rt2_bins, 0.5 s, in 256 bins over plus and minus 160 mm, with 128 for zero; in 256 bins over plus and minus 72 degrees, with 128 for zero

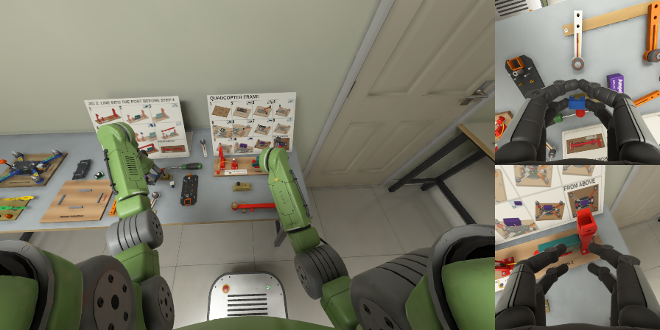R 589 -134 110, 59 -17 -79, -27 -96 0, 32, tips 19 -24 147, 18 24 147, -18 24 147, -18 -24 146. L 512 388 103, 0 1 -100, 24 97 1, 0, tips 18 7 142, 18 -5 141, -18 -19 147, -18 18 146. Base. Head -2 54. Camera 107 -2 744, 59 -2 -81, -3 -100 0

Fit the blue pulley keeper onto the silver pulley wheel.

0 128 128 128 128 128 128 191 128 128 128 128 128 128 128 128 128 128 128 128 157 41 149 127 130 71 255 128 124 126 128 133 125 128 132 125 128 124 125 128 128 128 128 128
